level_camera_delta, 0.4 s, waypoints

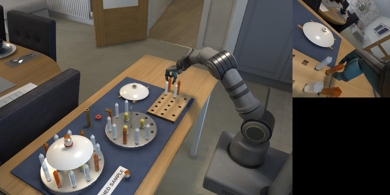R 164 691 1119, -1 100 1, -71 -1 71, 15, tips 13 20 104, 13 59 106, 5 36 62. Base. Camera 1607, 2 59 81, 100 -4 0

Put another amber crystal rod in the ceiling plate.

R499501499500500500498t500503500i500497500m500500499 B500500500
